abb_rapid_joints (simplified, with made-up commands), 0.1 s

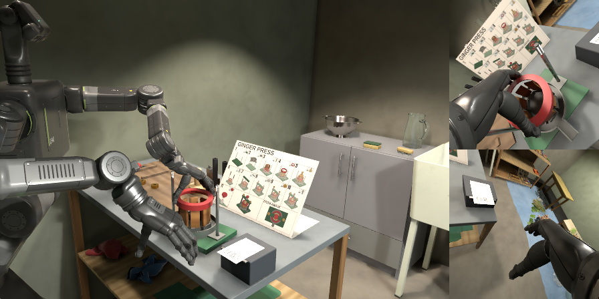R joints 65 89 -76 123 -126 57 -125, 402 -404 990, 0 0 -100, 99 -17 0, 96, tips 15 -12 123, 21 106 124, 4 106 125, -13 107 122, -28 104 102. L joints 89 12 -109 97 51 -84 115, 484 14 932, 0 0 -100, -93 -36 0, 96, tips 15 23 117, 21 -115 119, 4 -114 122, -12 -109 120, -28 -105 102. Torso joints 358. Base. Camera 435 -1117 1434, 13 95 -28, 99 -13 1
T_ROB_R: MoveAbsJ [65.4,89.0,-75.5,122.6,-125.8,56.8,-125.1], v10, fine, tool0;
T_ROB_R: g_MoveTo 96.0;
T_ROB_R: Set_thumb [15.0,-12.0,123.1];
T_ROB_R: Set_index [21.1,105.6,124.2];
T_ROB_R: Set_middle [4.0,106.3,125.3];
T_ROB_R: Set_ring [-12.5,106.7,121.6];
T_ROB_R: Set_little [-28.1,104.4,102.2];
T_ROB_L: MoveAbsJ [89.3,12.5,-109.1,96.9,50.7,-84.1,114.5], v10, fine, tool0;
T_ROB_L: g_MoveTo 96.0;
T_ROB_L: Set_thumb [15.3,23.4,117.2];
T_ROB_L: Set_index [21.1,-115.3,119.1];
T_ROB_L: Set_middle [4.5,-113.7,122.2];
T_ROB_L: Set_ring [-12.0,-109.3,120.3];
T_ROB_L: Set_little [-28.4,-105.2,101.7];
Set_torso [358.5];
Set_base [0.0,0.0,0.0];

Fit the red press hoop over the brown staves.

T_ROB_R: Set_thumb [14.9,-12.0,123.1];
T_ROB_L: MoveAbsJ [89.4,12.6,-109.0,97.1,50.8,-84.3,114.6], v20, fine, tool0;
T_ROB_L: Set_thumb [12.4,16.4,119.3];
T_ROB_L: Set_index [19.7,-102.0,123.8];
T_ROB_L: Set_middle [4.1,-103.8,124.5];
T_ROB_L: Set_ring [-11.6,-105.0,121.8];
T_ROB_L: Set_little [-28.4,-105.6,101.4];
Set_base [0.0,-0.1,0.0];
